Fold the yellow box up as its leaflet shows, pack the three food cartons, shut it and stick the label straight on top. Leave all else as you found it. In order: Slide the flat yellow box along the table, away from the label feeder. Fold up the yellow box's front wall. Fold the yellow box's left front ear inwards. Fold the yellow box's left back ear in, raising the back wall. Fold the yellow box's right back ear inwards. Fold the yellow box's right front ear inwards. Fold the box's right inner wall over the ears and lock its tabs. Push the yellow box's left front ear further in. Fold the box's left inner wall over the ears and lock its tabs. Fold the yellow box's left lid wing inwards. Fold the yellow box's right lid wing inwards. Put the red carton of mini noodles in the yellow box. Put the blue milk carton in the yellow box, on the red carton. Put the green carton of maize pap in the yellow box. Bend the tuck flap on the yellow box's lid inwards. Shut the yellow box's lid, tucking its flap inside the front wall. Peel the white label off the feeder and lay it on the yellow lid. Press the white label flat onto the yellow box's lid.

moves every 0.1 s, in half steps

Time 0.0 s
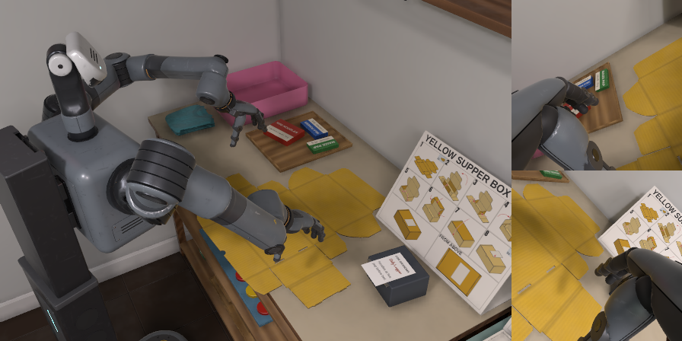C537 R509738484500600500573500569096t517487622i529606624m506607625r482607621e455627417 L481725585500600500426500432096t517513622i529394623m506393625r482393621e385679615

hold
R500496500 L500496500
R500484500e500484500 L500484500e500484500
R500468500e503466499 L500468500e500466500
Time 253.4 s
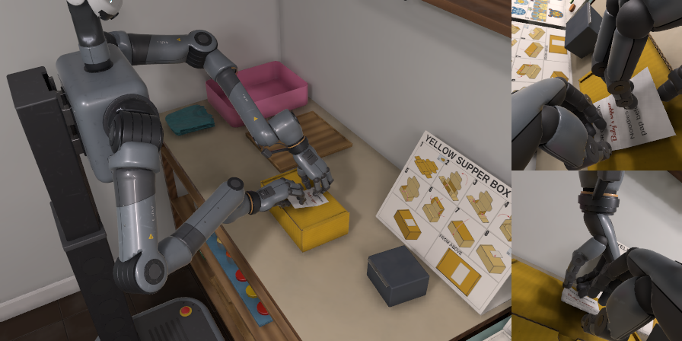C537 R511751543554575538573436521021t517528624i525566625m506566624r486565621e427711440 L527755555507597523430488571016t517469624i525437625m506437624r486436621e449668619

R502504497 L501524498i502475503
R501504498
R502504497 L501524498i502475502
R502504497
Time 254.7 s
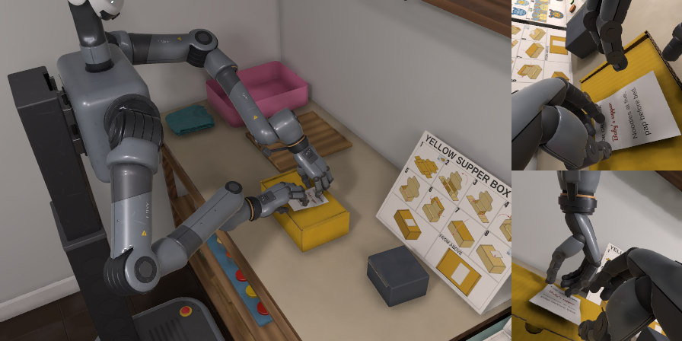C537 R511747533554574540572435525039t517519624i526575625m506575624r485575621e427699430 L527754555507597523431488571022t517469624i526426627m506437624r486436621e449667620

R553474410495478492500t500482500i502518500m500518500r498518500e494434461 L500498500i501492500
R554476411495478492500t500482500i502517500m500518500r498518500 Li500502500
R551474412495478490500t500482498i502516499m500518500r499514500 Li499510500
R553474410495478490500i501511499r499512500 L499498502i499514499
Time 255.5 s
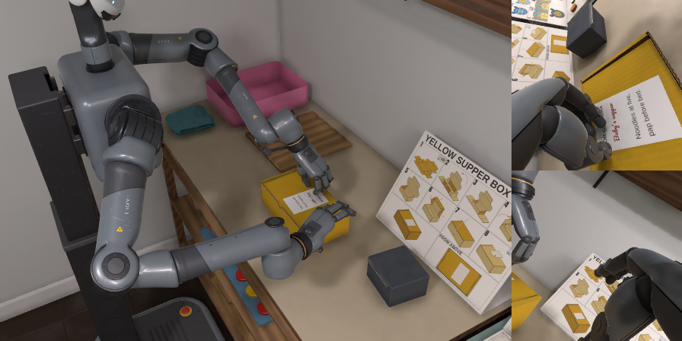C537 R534735493549571551549429551096t517487622i529605624m506607625r482607621e419695428 L527754555506597523430488570017t517470624i525436625m506437624r486436621e449667620

Li500501500
hold
hold
hold
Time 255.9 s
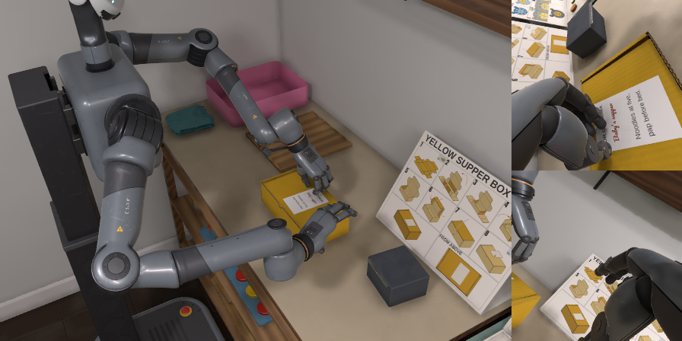C537 R534735493548571551549429551096t517487622i529606623m506607625r482607621e420695428 L526754555507597523430488570016t517470624i525436625m506437624r486436621e449667620

hold
R496500502
hold
hold
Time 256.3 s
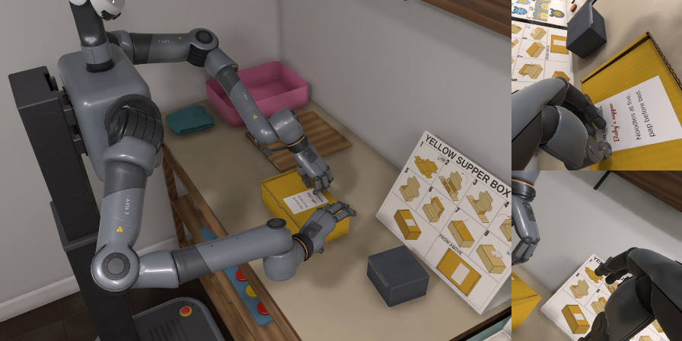C537 R533735493548571552549429551096t517487622i529606623m506607625r482607621e419695428 L527754555506597523430488570016t517470624i525437625m506437624r486436621e449667620

hold
R500500500
hold
L500502500
L500504500
L500506500
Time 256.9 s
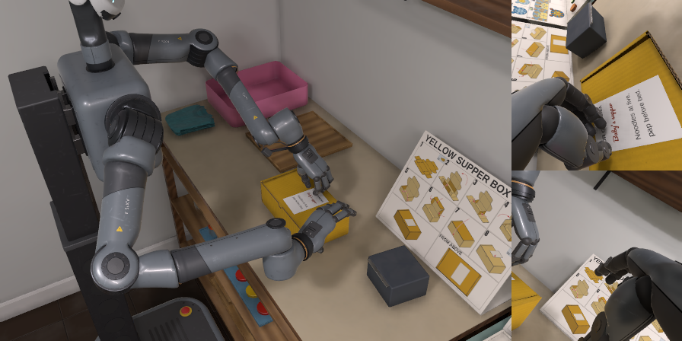C537 R533735493548571551549429551096t517487622i529606623m506607625r482607621e419695428 L527754555507597523430488570016t517470624i525437625m506437624r486436621e449667620

L499506502
L492506497
L484504492
L478504490
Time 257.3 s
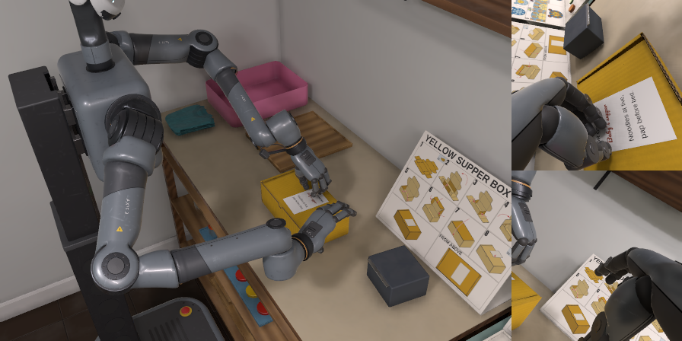C537 R533735493548571551549429551096t517487622i529606623m506607625r482607621e419695428 L524755554507597523430488570016t517470624i525437625m506437624r486436621e449668621

L478506490
L479506489
L477504488
L476506489
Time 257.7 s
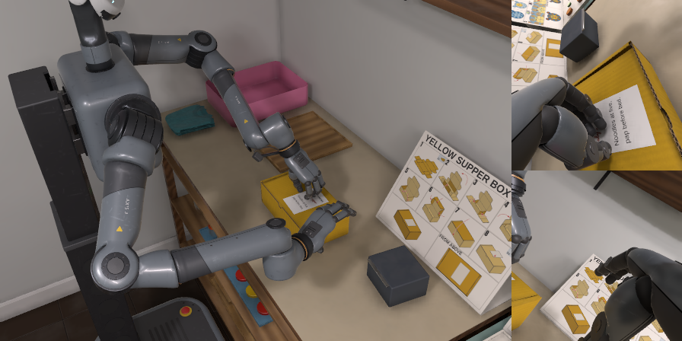C537 R533735493548571551549429551096t517487622i529606623m506607625r482607621e419695428 L520756552507597523430489570016t517470624i525438624m506437624r486436621e448669622

L478506490i500498501
L478506490
L476506489
L476506489i500497501
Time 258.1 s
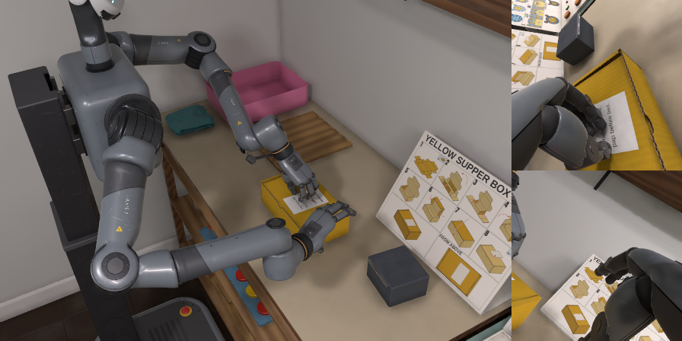C537 R533735493548571551549429551096t517487622i529606623m506607625r482607621e419695428 L515756550507597523430489570016t517469624i525438625m506437624r486436621e447670624

L476506489502502501500
L476506489
L478506490i500497500
L485506493
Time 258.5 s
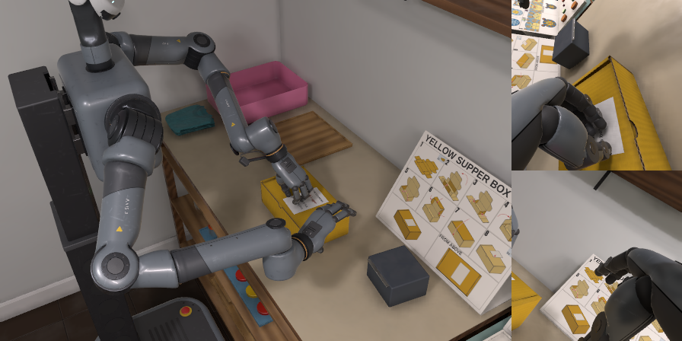C537 R533735493548571552549429551096t517487622i529606623m506607625r482607621e419695428 L511756548507597523430489571016t517469624i525437624m506437624r486436621e446671625

hold
Li500497501
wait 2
L499506494
L503506481
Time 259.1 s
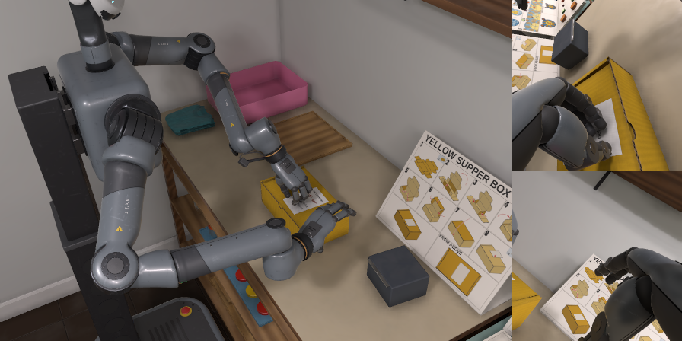C537 R533735493548571551549429551096t517487622i529606623m506607625r482607621e419695428 L511756547507597523430488571016t517469624i525438624m506437624r486436621e446672624

L508506472
L514504474
L521504485i501493502
L529502499
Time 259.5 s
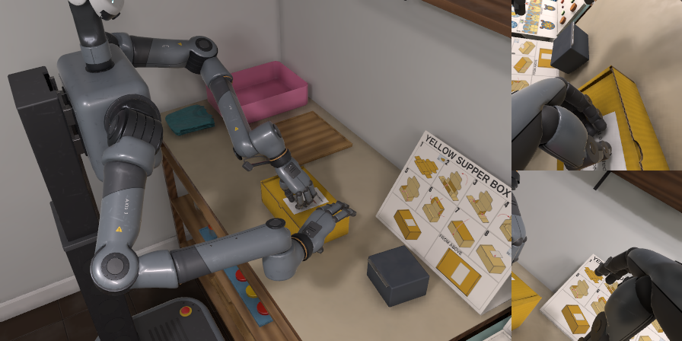C537 R533735493548571551549429551096t517487622i529606623m506607625r482607621e419695428 L514756542507597523431488571015t517469624i525439624m506437624r486436621e448673619

L531502510i501492502
L534504517
L536504518i501493502
L534506517
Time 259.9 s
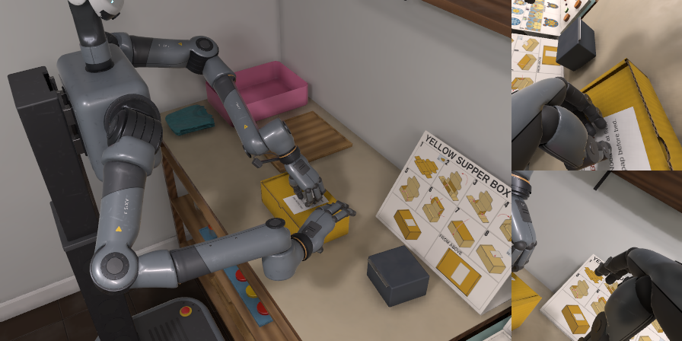C537 R533735493548571551549429551096t517487622i529606623m506607625r482607621e419695428 L521755545507597523431488571016t517469624i525436625m506437624r486436621e449672617

L534506517
L536506518
L536506518
L536506518
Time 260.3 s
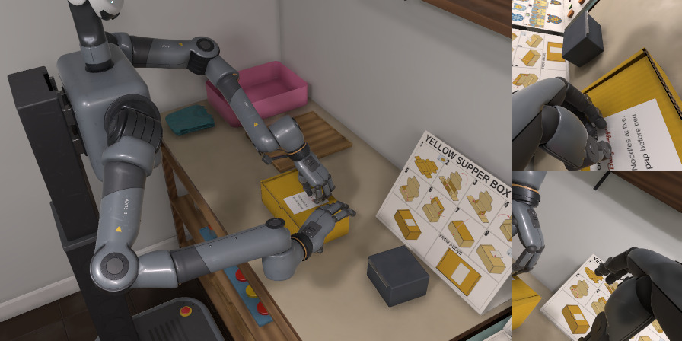C537 R533735493548571551549429551096t517487622i529606623m506607625r482607621e419695428 L528755548507597523431488571017t517469624i525436625m506437624r486436621e450671615

L532506520i500495501
L524506522
L513506527i500495500
L500506533i500496500
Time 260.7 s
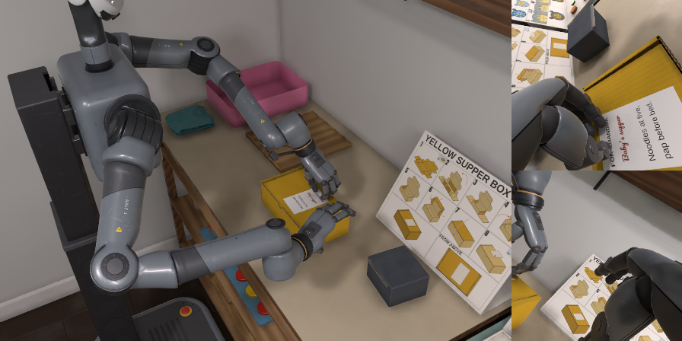C537 R533735493548571552549429551096t517487622i529606623m506607625r482607621e419695428 L531755552507597523431489571018t517469624i525433625m506437624r486436621e451671614

L492506538i500498500
L488508537i500501500
L485508538i500502500
L484508537i500504500
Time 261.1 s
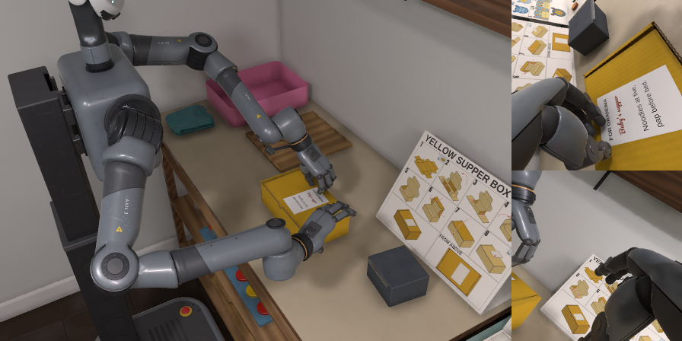C537 R533735493548571552549429551096t517487622i529606623m506607625r482607621e419695428 L529755559508597522431489571019t517469624i525432625m506437624r486436621e448670621

L482508529i500504500
L476508511i500504499
L471508498i500504499
L468508491
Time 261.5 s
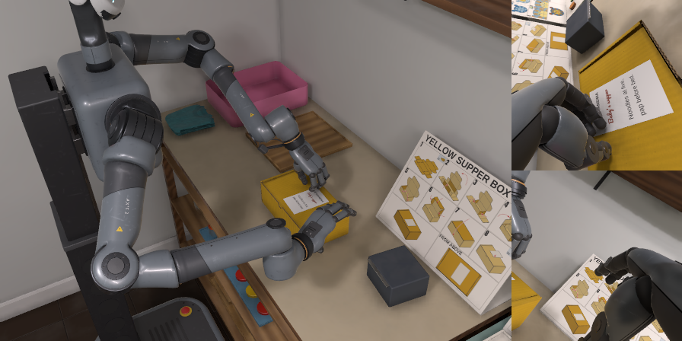C537 R533735493548571552549429551096t517487622i529606623m506607625r482607621e419695428 L524755561507597523430489571016t517469624i525438624m506437624r486436621e445670626

L465506487
L466506486
L468506487i500498501
L466506486
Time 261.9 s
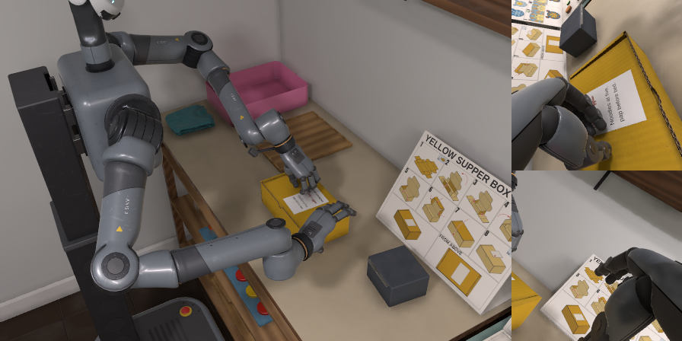C537 R533735493548571552549429551096t517487622i529606623m506607625r482607621e419695428 L517756558507597523430489571015t517470624i525439624m506437624r486436621e444672628

L466506486i500497501
L465508487
L465508487i500496501
L466506486
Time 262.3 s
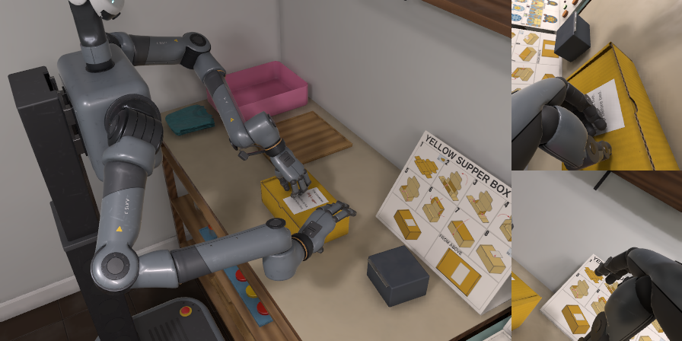C537 R533735493548571552549429551096t517487622i529606623m506607625r482607621e419695428 L510756555508597523430489571015t517469624i525438624m506437624r486436621e442674631

L473506487i500496501
L484506495i500496501
Li500496501
hold
Li500496501
L498498499t500505500i501491501m500495500r500496500
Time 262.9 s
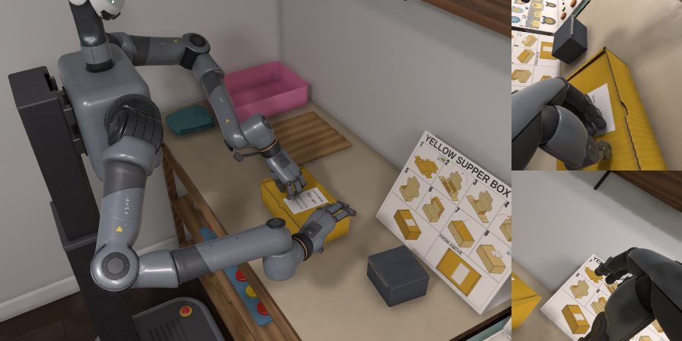C537 R533735493548571551549429551096t517487622i529606623m506607625r482607621e419695428 L507756553507597523430489571016t517469624i525437624m506437624r486436621e441675631

L498482499t500511500i502484501m500489500r499490500
L498468511498496499500t500515500i502477500m500485500r499486500
L495464535494488498500t500518500m500483500r499485500
L488468556489480498500t500518500i501487499m500483500r498483500
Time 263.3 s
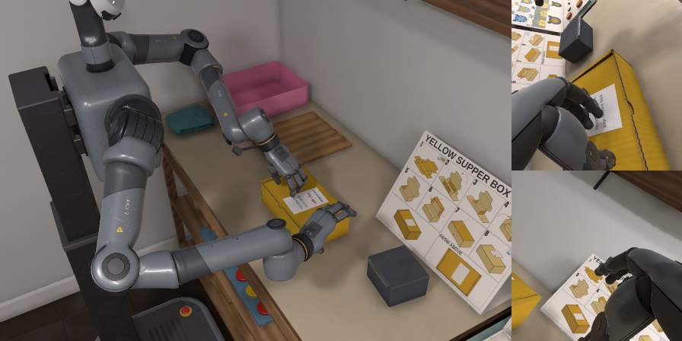C537 R534735493548571552549429551096t517487622i529606623m506607625r482607621e419695428 L506750556507597521427490568050t517484624i527415625m506421625r485422622e438672636

L485470576486474496500t500518500i501489500m500482500r498483500e446490563
L481474585485470498500t500518499i501486500m500482500r498481499e436492563
L482476588485470498500t500517498i501487499m500483500r498483499e425498561
L483476586483470496500i501491498e422498555
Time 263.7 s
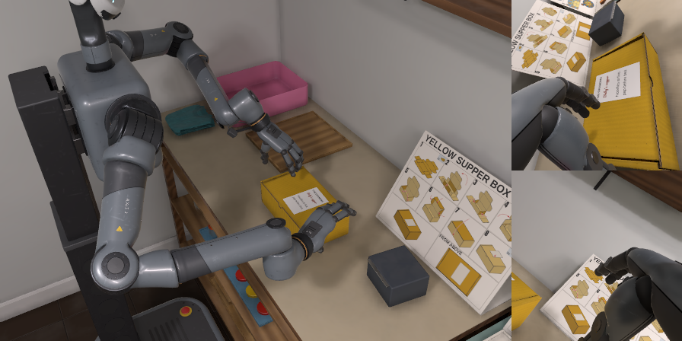C537 R533735493548571552549429551096t517487622i529606623m506607625r482607621e419695428 L502744574506599511414499551092t517507623i529398625m506399625r483399621e424671649

L483476586483468496500r499494500e422496548
L481476585486468496500e424490542
L480476587486470496500i500499500
L485480569488476497500
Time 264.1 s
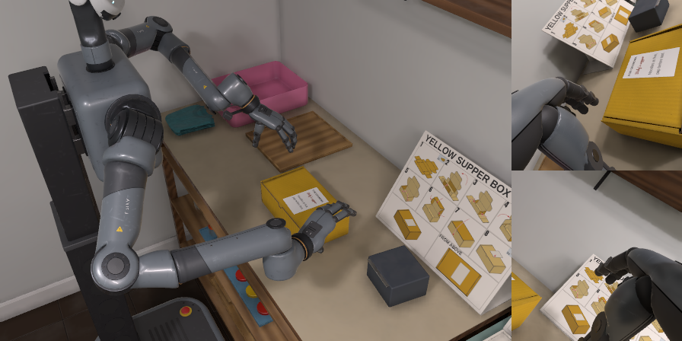C537 R533735493548571552549429551096t517487622i529606623m506607625r482607621e419695428 L499738593508600501405508529096t517513622i529394623m506394625r482393621e406669659

L493492533494488498500
L500498507
L503500499
hold
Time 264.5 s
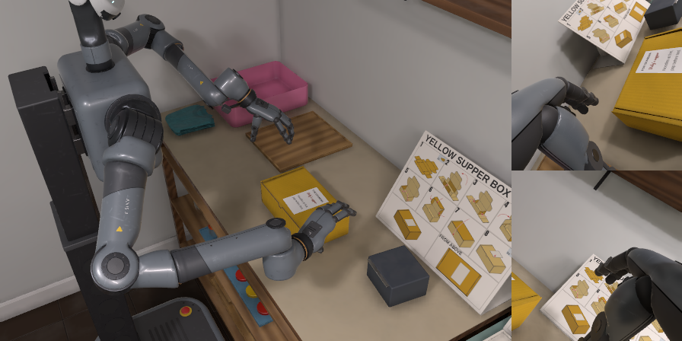C537 R533735493548571551549429551096t517487622i529606623m506607625r482607621e419695428 L498737597509600498403509523096t517513622i529394623m506394625r482393621e402668660

hold
hold
hold
hold
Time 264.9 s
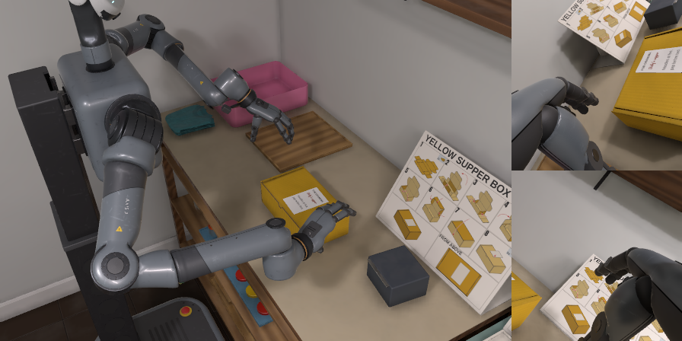C537 R533735493548571551549429551096t517487622i529606623m506607625r482607621e419695428 L498737597509600499403509524096t517513622i529394623m506394625r482393621e402668660

hold
hold
hold
hold
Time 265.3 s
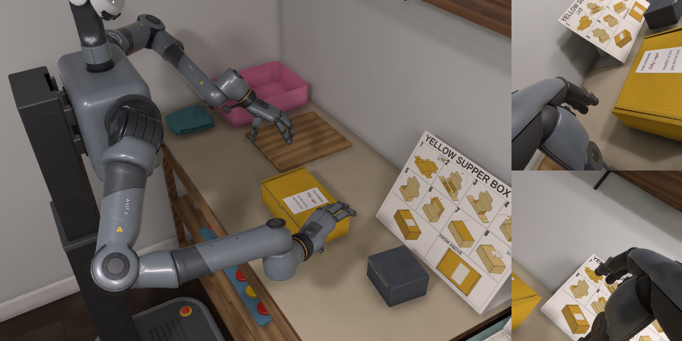C537 R533735493548571551549429551096t517487622i529606623m506607625r482607621e419695428 L498737597509600499403509524096t517513622i529394623m506394625r482393621e403668660

hold
hold
hold
hold
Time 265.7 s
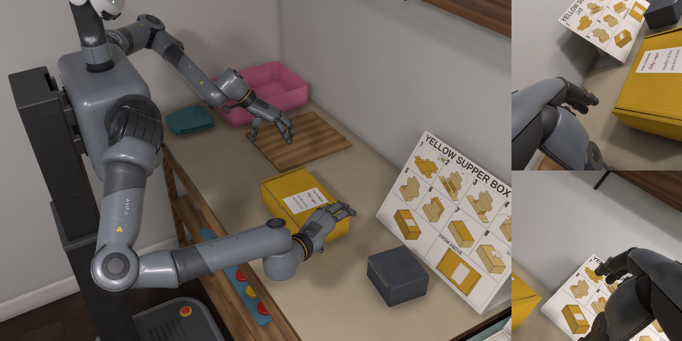C537 R533735493548571551549429551096t517487622i529606623m506607625r482607621e419695428 L498737597509600499403509524096t517513622i529394623m506394625r482393621e403668660

done
